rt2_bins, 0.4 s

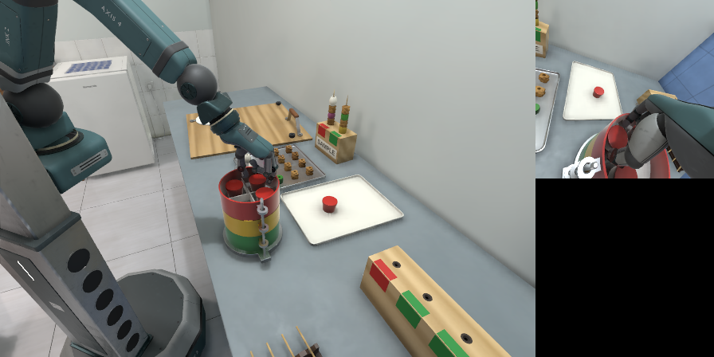R 125 -553 1007, 8 6 -100, -3 -100 -6, 28, tips 15 17 124, 15 77 126, 6 43 74. Base. Camera -366 -765 1382, 76 29 -58, 34 -94 -2

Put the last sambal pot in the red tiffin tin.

0 146 102 147 127 129 138 175 128 127 128 128 129 128 128 128 128 128 128 128
